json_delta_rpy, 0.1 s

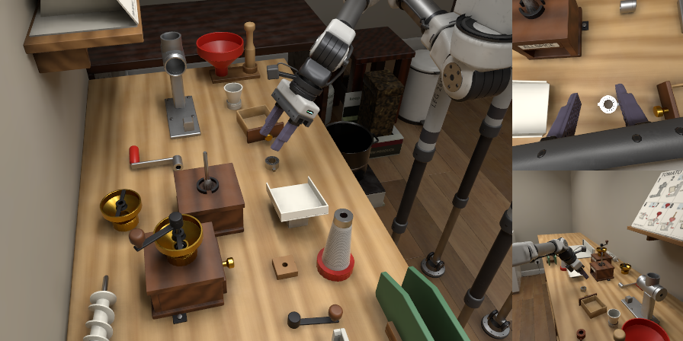R 632 -167 96, 56 -5 -83, -7 -100 1, 50. Camera 1043 549 714, -35 -67 -66, -89 46 0

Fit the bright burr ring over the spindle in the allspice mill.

{"arm": {"position": {"x": -1.5, "y": -2.6, "z": -7.5}, "rotation": {"roll": -0.2, "pitch": 0.4, "yaw": 0.3}}}
